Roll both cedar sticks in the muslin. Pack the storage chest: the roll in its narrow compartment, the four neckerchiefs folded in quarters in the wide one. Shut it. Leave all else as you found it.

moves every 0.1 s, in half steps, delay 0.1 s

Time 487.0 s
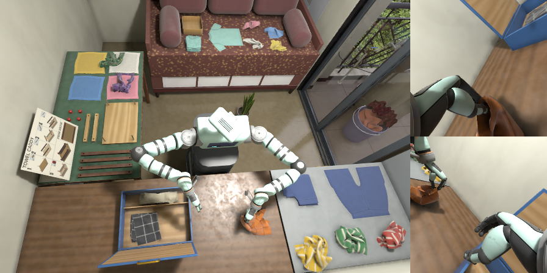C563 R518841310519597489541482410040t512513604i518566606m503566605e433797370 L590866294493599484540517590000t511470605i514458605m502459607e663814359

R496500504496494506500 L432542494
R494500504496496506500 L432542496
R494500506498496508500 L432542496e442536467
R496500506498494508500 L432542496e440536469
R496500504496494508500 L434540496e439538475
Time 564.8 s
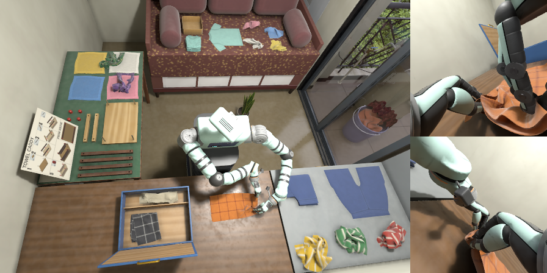C563 R621882335508593464520463409000t511533605i515543605m504541605e545830347 L619889311437576488540546579000t513467605i519456606m502462606e677861404

L504494498t501484493i498511495m502503497
R498496504 L510494493t500497498i499498500m501493500
L511494489t500513500i499485500m500482501
R498496504 L511494489t500519500i499484500m500481500
R498496504 L509494490t500519500i499483499m501485499
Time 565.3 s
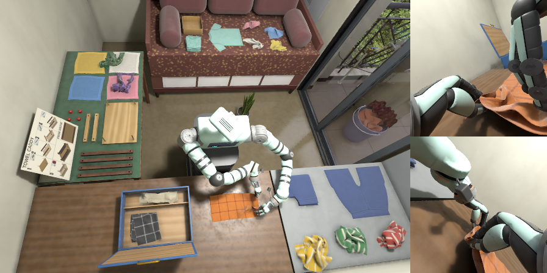C563 R621882335508593464520463409000t511533605i515543605m504541605e545830347 L622889309437576488540546579017t513475605i519446606m503447606e676861402

L504494492t500510499m501489499
R500496504 L500494494
L496494496t500501500
R498496504 L494494496m500499500
R498498504 L494496498
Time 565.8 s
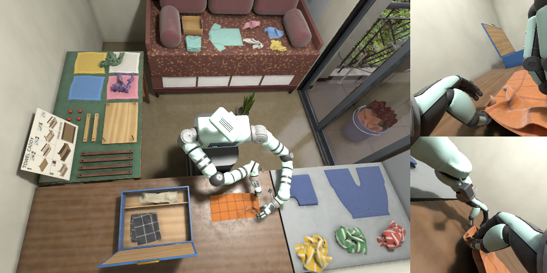C563 R621882336508593464520463409000t511533605i515543605m504541605e545830347 L622888307437576488540546579037t513485604i518436605m504436605e676861401

L498498506
L499500518
R500498500502500500500 L500504530
R500500500506500500500 L504506536
R498502500506500502500 L510504535
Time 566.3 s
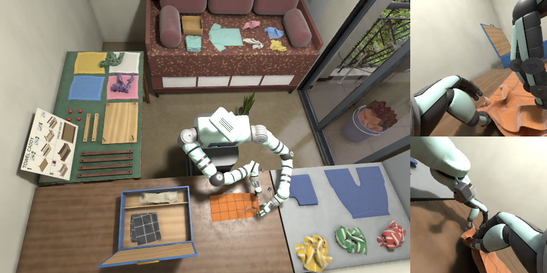C563 R621882336508594466520465409000t511533605i515543605m504541605e545831347 L623889311437576487540546579037t513486604i518436605m504436605e677861404

R498504500506500502500 L518502529
R500508502508500500500 L527500523
R500508504508500500500 L533496520
R498508502508500502500 L529490514498502496500
R498508502508500502500 L524482505496504492500
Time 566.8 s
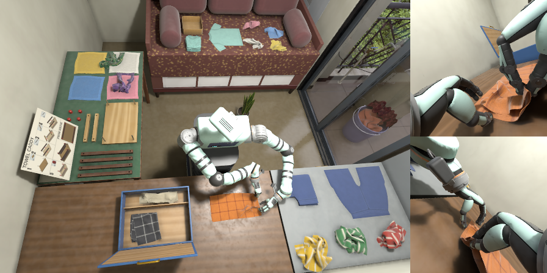C563 R622885336506596472521471406000t511533605i515543605m504541605e545832347 L630890318437577487540546579037t513486604i518436605m504436605e679860411

R498506504506500500500 L520472497497506486500
R498506504506500500500 L515464491495510482500e517462479
R498506502506502500500 L513460487493510482500
R498504502506502500500 L513460487493508482500
R498504504506500502500 L513462489493508482500
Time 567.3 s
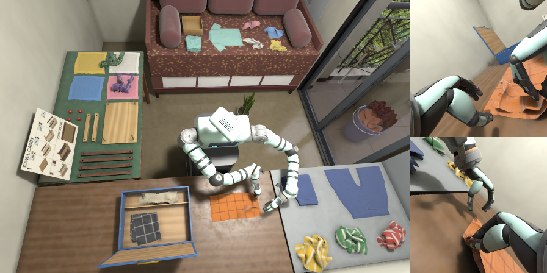C563 R622888337505598479520478404000t511533605i515543605m504541605e545833347 L636881315449585487554543573037t513486604i518436605m504436605e683851408

R498506504506500502500 L513462489493510482500
R498504502504502500500 L511466489493508484500
R498502502504502500500 L508474492495506488500
L504480496496504492500
R498500502 L502486498498502494500
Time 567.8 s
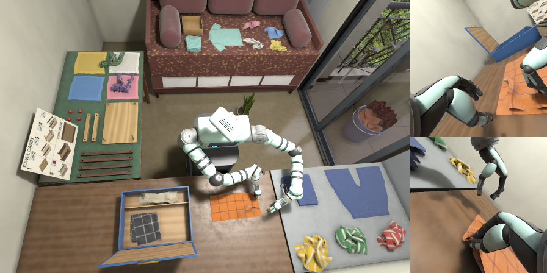C563 R622890337503598483519483403000t511533605i515543605m504541605e545834348 L639875312460590486563539567037t513486604i518436605m504436605e685845404

L500492500
hold
hold
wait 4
L494498502498506496500t500495500i500504500m500504500
L490500499498512492500m500505500
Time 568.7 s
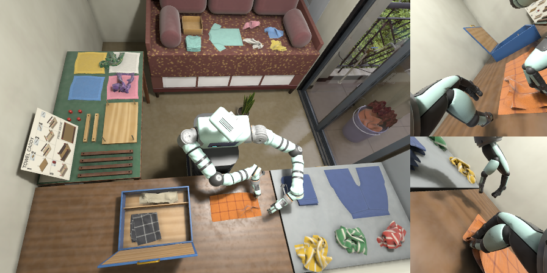C563 R622890337503598483519483403000t511533605i515543605m504541605e545834348 L640874312462591486565538566037t513485604i518436605m504436605e685844404

R498496502 L486502499499518490500t500495500i500505500m500505500
L482506501501524486500t500496500i500504500m500504500
L480506501501526484500i500502500m500501500
L482506499499526486500t500499500i500501500m500502500
L482506499499526486500t500496499i500502500
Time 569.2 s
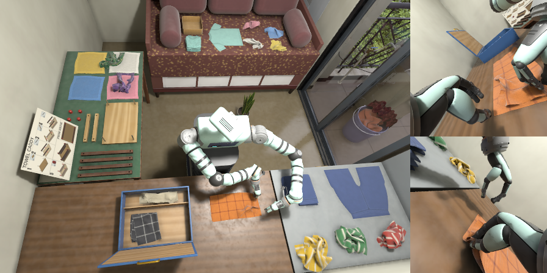C563 R622890337503598483519483403000t511533605i515543605m504541605e545834348 L636877312471595493583529548024t513479605i518442605m504442605e682844395

L482506501499526484500t500490498i500506499m500504499
L480506501499526484500t500498500i500501500m500501500
L480506501499526484500t499503500m500499500
L482506501499526484500t499505501
L480506499501526486500
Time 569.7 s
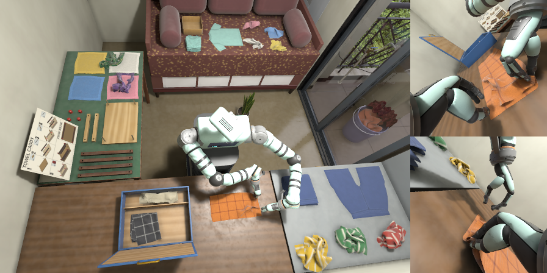C563 R622890337503598483519483403000t511533605i515543605m504541605e545834348 L632879311483599497595517528020t513476604i518444605m504444605e679844388

L480506499501526486500
L480506501499526484500
L480508503499524486500
L476510503499520488500
L470516504
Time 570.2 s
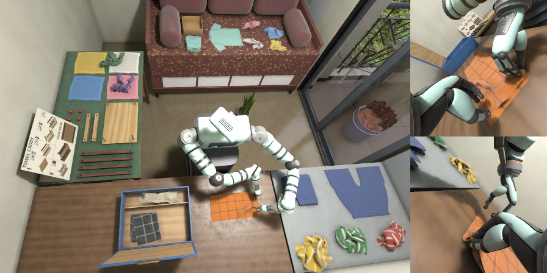C563 R622890337503598483519483403000t511533605i515543605m504541605e545834348 L627883311496600499600504504022t512478604i518444605m504443605e675843379

L466522506500502498500
L476522505
L486522503
L492516502
L498510502
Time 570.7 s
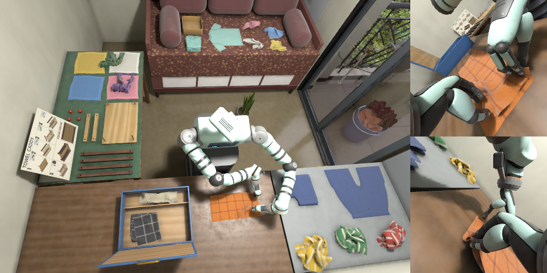C563 R622890337503598483519483403000t511533605i515543605m504541605e545834348 L621889312498600500600502501022t512478604i518444605m504443605e672847377

hold
hold
L498496502
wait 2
L498502502
L498506502
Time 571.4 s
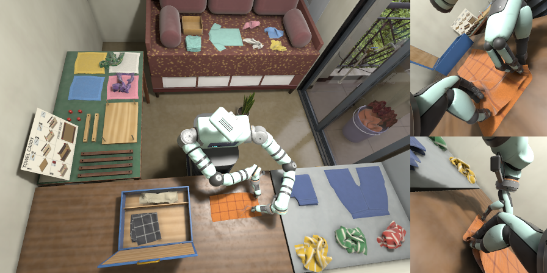C563 R622890337503598483519483403000t511533605i515543605m504541605e545834348 L621891312498600499600502502022t512478604i518444605m504443605e671848377

L498508502
L498508502
L498504502
hold
hold
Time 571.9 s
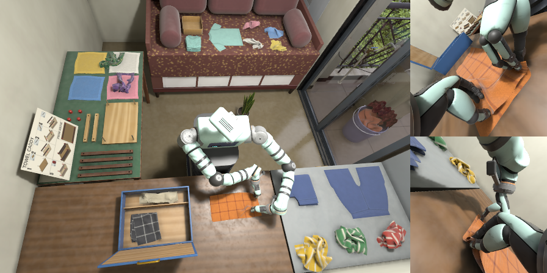C563 R622890337503598483519483403000t511533605i515543605m504541605e545834348 L621893312498600499600502502022t512478604i518444605m504443605e671849377

hold
L498498502
L498500502
L498500502
hold
Lt501500500
hold
hold
L498500502
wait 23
Lt501500501
hold
hold
L500502502
hold
Lt501500500
hold
hold
Lt501501499
hold
hold
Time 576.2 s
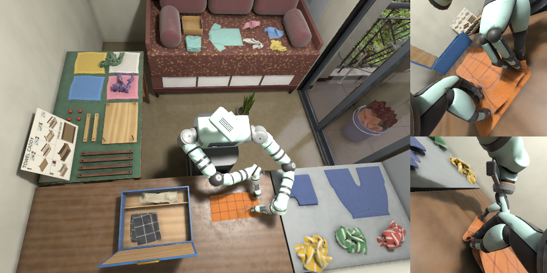C563 R622890337503598483519483403000t511533605i515543605m504541605e545834348 L621893312498600499600502501022t513478605i518444605m504443605e671849377

hold
Lt501501500
Lt501497500i500502500m500501500
Lt501492499i500505499m500503500
Lt501488497i500508498m500504499
Lt501491498i500506498
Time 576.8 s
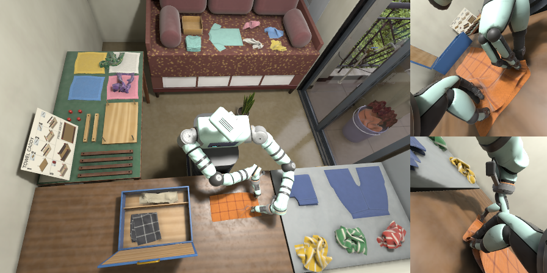C563 R622890337503598483520483403000t511533605i515543605m504541605e545834348 L621894312498600499600502501016t513474603i518447605m504445605e671849377

Lt500497500i500502500
Lt499502501i500499501
Lt499501501i500500501
Lt500495499i500504499m500504500
L500500502t501491497i500506498m500505499
Lt501491497i499506498m500505499
L502500502t501493497i499505498m500504499
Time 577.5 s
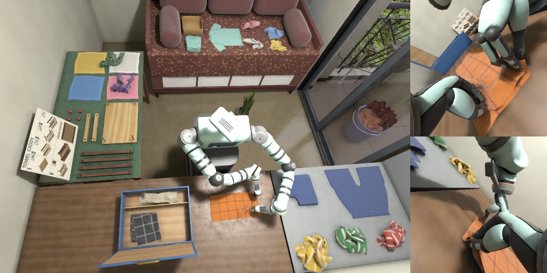C563 R622890337503598483519483403000t511533605i515543605m504541605e545834348 L621894312498600499600502502001t514465602i518454603m504450604e671850377

hold
Lt499510503i501494502m500497502
L498496502t499506504i501498502m500501502
Lt499504503
Lt500500502i500501501m500503501
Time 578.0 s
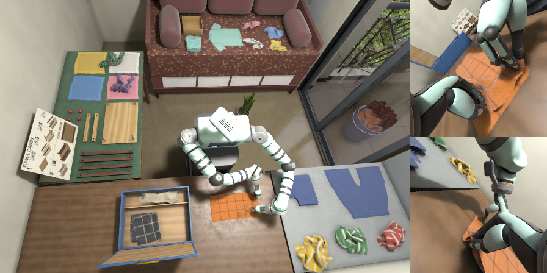C563 R622890337503598483519483403000t511533605i515543605m504541605e545834348 L622894312498600499600502502002t513467603i518453604m504452604e671850378

Lt500498501i500503501m500504501
Lt500497500m500505500
Lt500496500i500505500m500505500
L500498500t500495500i500506499m500506500
L500494500i500506499
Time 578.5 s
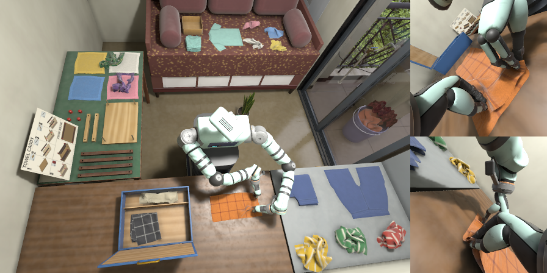C563 R622890337503598483519483403000t511533605i515543605m504541605e545834348 L622893312498600499600502502000t513465605i518456606m504458606e671849377

L502488500t500494499m500502499
L502480500t501490497i499507498m500503498
L502478500500496500500t501483494i498510496m500505497
L502480500500490500500t502480492i498512495m501507497
L504482498500484500500
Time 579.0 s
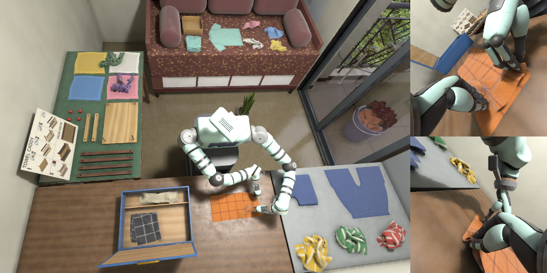C563 R622890337503598483520483403000t511533605i515543605m504541605e545834348 L623891311498600500600502503000t512464605i518458605m503461605e672848377

L506484494500480500500
L506488494500480500500t500500499i502501500m498497500
L504490498500482500500i502500500
L502492498500488500500m498496500
L500494500500492500500m499498500
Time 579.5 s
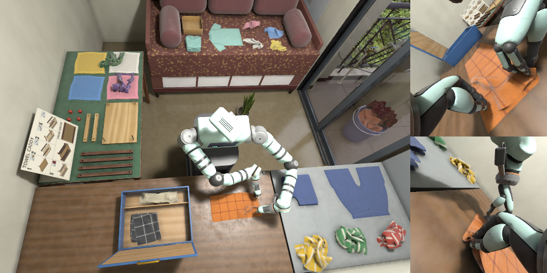C563 R622890337503598483520483403000t511533605i515543605m504541605e545834348 L625887310498600499598502521000t512465605i518458606m504459605e674846380

L500496500t500497499i500501500m500499500
Lt501496499m500501500
L498496502
Lt501496498m500501499
Lt501496499
Li499502499
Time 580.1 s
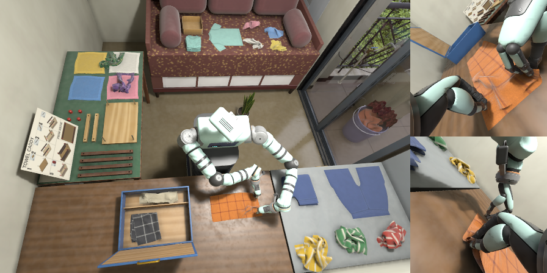C563 R622890337503598483519483403000t511533605i515543605m504541605e545834348 L625887310498600499597502523000t512465605i518457606m503458605e675846380

Lt501495499i499503499m500501500
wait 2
Lt501497499i500503499
Li500502499
hold
Li500502499
Lt501496498i500503499
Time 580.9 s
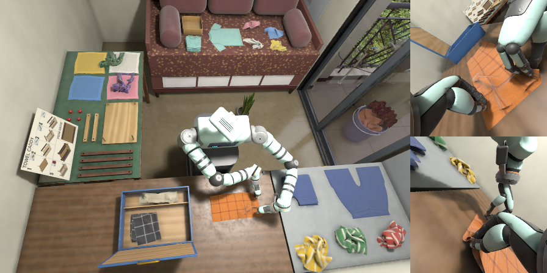C563 R622890337503598483519483403000t511533605i515543605m504541605e545834348 L625887310498600499597502523000t512464604i518457606m503458605e675846380

hold
Lt501495499
Li499504499
Lt501495499
Lt501497499i499503499
Lt500498499i500502499
Lt500498499
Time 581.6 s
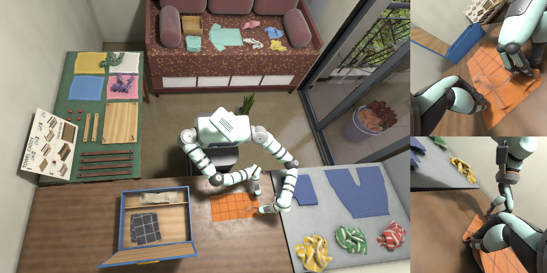C563 R622890337503598483519483403000t511533605i515543605m504541605e545834348 L625887310498600499597502523000t512465605i518458606m503458605e675846380

hold
hold
Li500499500
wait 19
Lt500497499
hold
hold
hold
hold
L496500504
L494502504
L492506506
L490510507
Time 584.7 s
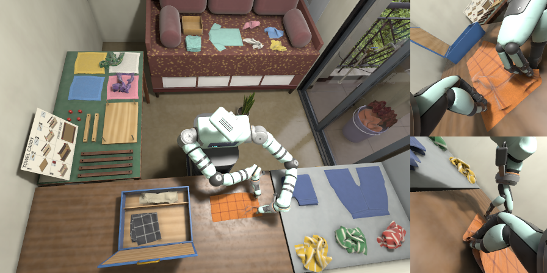C563 R622890337503598483519483403000t511533605i515543605m504541605e545834348 L624888310498600499597502523000t511466605i518459605m503459605e674846381

L490512505
L492512506
L494510506
L496506504
L498504502t501497499
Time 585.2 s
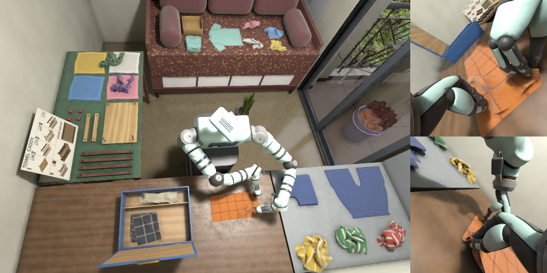C563 R622890337503598483519483403000t511533605i515543605m504541605e545834348 L622892311498600500597502523000t511466605i518459605m503459605e674849381

hold
Lt501491498i500504499m501505499
Lt502484495i499508497m501507498
L498498502t502481493i498511495m501508497
Lt502482493
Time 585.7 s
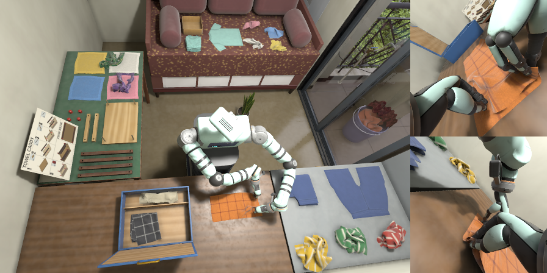C563 R622890337503598483519483403000t511533605i515543605m504541605e545834348 L622893311498600499597502523000t512464605i519459605m504460606e674849381

Lt502483493
hold
Lt503482493i499512495
Lm499507496
hold
hold
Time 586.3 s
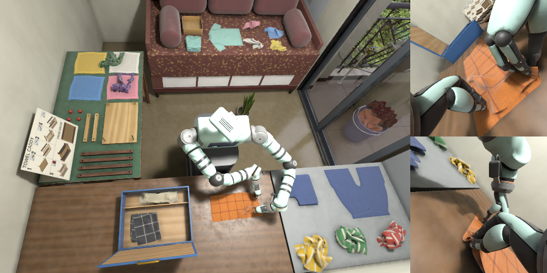C563 R622890337503598483519483403000t511533605i515543605m504541605e545834348 L622893311498600499597502523000t510463605i515459605m503461606e674849381

hold
hold
L498498502
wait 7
L498498502
hold
hold
hold
L502496498
L506498494
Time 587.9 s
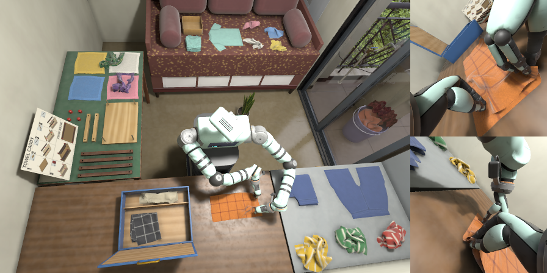C563 R622890337503598483519483403000t511533605i515543605m504541605e545834348 L622893311498600499597502523000t510463605i515459605m502461606e673849381

L508498492
L509496490
L511498489
L511498489
L511498491
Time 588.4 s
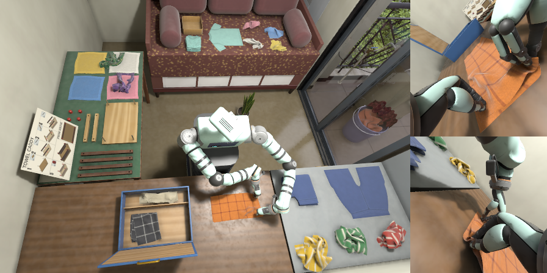C563 R622890337503598483519483403000t511533605i515543605m504541605e545834348 L625893308498600500597502523000t510463605i515459605m502461605e673849380

L510498493
L506498496
hold
hold
hold
L502490500t505483493i502511495m502505497
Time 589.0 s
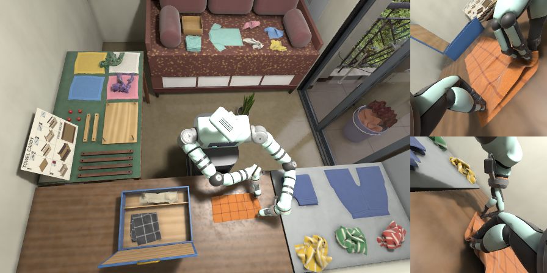C563 R622890337503598483519483403000t511533605i515543605m504541605e545834348 L627893306498600499597502523000t510463605i515459605m502461605e672849379

L504480500500498500500t504495498i502503499m501496500
L508474502502494504500t503513500i502487501m500480501
L512472507501490510500t503520500i502476501m499472501
L515476511503484514500t502522500i501477501m500481500
L517480513503482518500t501516499i502483499m501488498
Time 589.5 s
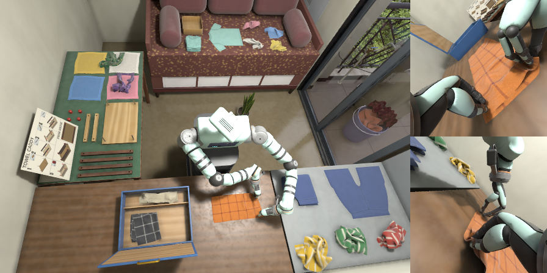C563 R622890337503598483520483403000t511533605i515543605m504541605e545834348 L629889307494600500596506528013t512473605i516450606m502444607e674847380

L517482513503480520500
L517482513505480518500
L517484513505480518500t500502500
L517484513503480518500
L515482513503482520500
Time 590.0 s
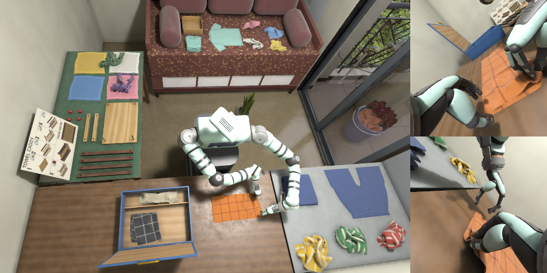C563 R622890337503598483520483403000t511533605i515543605m504541605e545834348 L634885310477597501587520546043t513489604i518433605m503433605e679847389

L517482515503482520500
L517484515503480518500
L515484513503480518500
L513486511503484516500
L512490509503488512500
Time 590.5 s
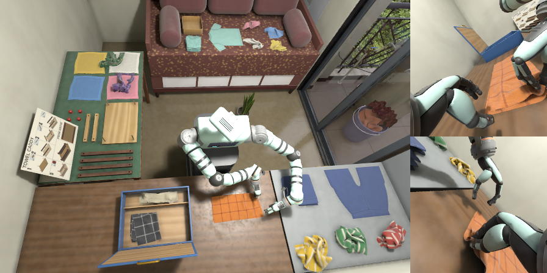C563 R622890337503598483520483403000t511533605i515543605m504541605e545834348 L639880313459591498572533561044t513489604i518433605m503433605e682847398

L506492508504492508500
L502492506502494506500
hold
hold
L498496502
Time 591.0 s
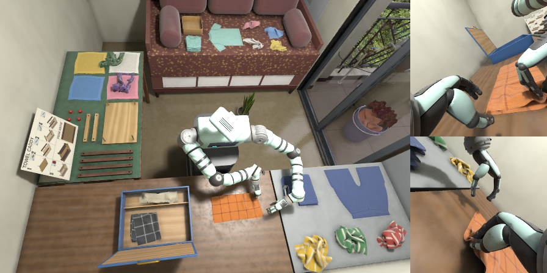C563 R622890337503598483519483403000t511533605i515543605m504541605e545834348 L641879314453588496564537567044t513489604i518433605m503433605e683848402

hold
R498494502
R498488500498500500500 L496500506500496502500
R500482496496498500500 L495506514500492506500
R500472492494498498500 L493512520501488512500
R503464490492498498500 L491516524503486516500
R503462488492496498500e502468494 L491518526503484516500
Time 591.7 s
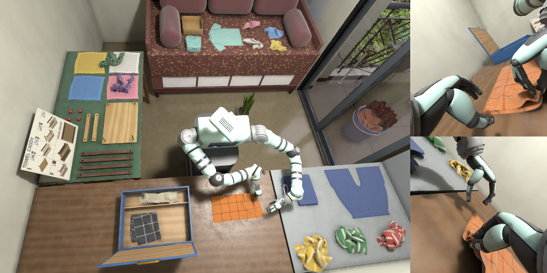C563 R622886336504598481520480404000t511533605i515543605m504541605e544832347 L640881316449586494558540571044t513489604i518433605m503433605e683850406

R503462490492496498500e504456494 L491518526503484514500
R500466492494498498500e504466496 L493514522503488512500
R500474494494498500500 L493510518501490510500
R500482494 L495506512502492508500
R498486496498500500500 L495504510
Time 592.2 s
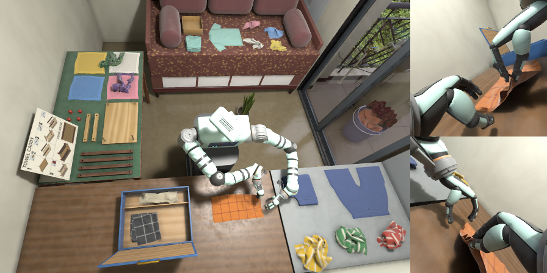C563 R623878332506596474523473406000t511533605i515543605m504541605e545824346 L638885322439578489543545579044t513489604i518433605m503433605e682855416

L496500506500498502500
hold
hold
hold
L492502502
